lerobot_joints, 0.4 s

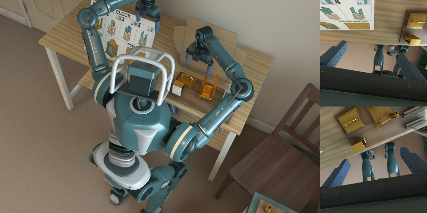R joints 124 16 -94 85 -57 98 -109, 416 -21 269, 0 0 -100, 0 -100 0, 110. L joints -20 140 41 85 136 -101 27, 416 298 347, 0 0 -100, 0 -100 0, 110. Torso joints 261. Base. Camera -517 -480 1401, 46 33 -83, 63 -78 4
{"right_j1.pos": 124.3, "right_j2.pos": 15.9, "right_j3.pos": -94.3, "right_j4.pos": 85.5, "right_j5.pos": -57.5, "right_j6.pos": 97.8, "right_j7.pos": -109.4, "right_grip.pos": 100, "left_j1.pos": -20.1, "left_j2.pos": 140.3, "left_j3.pos": 40.5, "left_j4.pos": 84.9, "left_j5.pos": 136.3, "left_j6.pos": -101.1, "left_j7.pos": 26.7, "left_grip.pos": 100, "t1.pos": 261.4, "forward.pos": 0.0, "left.pos": 0.0, "turn_left.pos": 0.0}

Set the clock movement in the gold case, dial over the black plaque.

{"right_j1.pos": 124.3, "right_j2.pos": 16.0, "right_j3.pos": -94.2, "right_j4.pos": 85.6, "right_j5.pos": -57.5, "right_j6.pos": 97.7, "right_j7.pos": -109.4, "right_grip.pos": 100, "left_j1.pos": -20.0, "left_j2.pos": 140.4, "left_j3.pos": 40.5, "left_j4.pos": 85.0, "left_j5.pos": 136.3, "left_j6.pos": -101.1, "left_j7.pos": 26.8, "left_grip.pos": 100, "t1.pos": 261.4, "forward.pos": 13.3, "left.pos": 13.0, "turn_left.pos": 0.8}
